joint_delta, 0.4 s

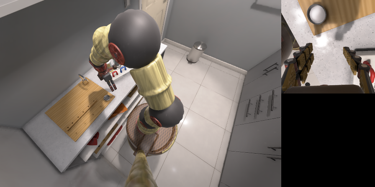R joints 10 -11 36 109 -1 45 -80, 439 -77 115, -1 -2 -100, 95 -32 0, 71. Torso joints 174. Base. Camera 9 138 795, 25 -38 -89, -83 -55 0

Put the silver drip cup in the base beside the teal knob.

R385506516510510470607500 B500500500
